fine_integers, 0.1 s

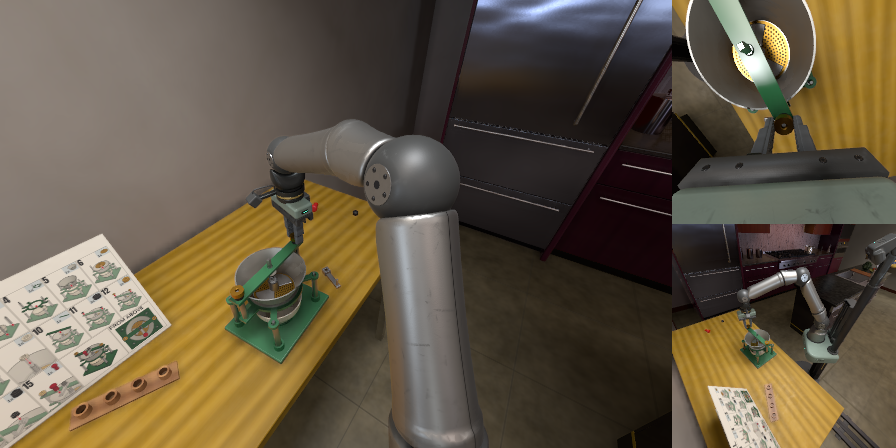R 590 81 213, 0 0 -100, 90 43 0, 26. Base. Camera 15 127 702, 75 -21 -62, -26 -96 0
59010,8063,21323,16811,26518,-15,2640,0,0,0

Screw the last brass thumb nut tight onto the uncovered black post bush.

58997,8013,21423,16869,26481,-14,3940,0,1,3
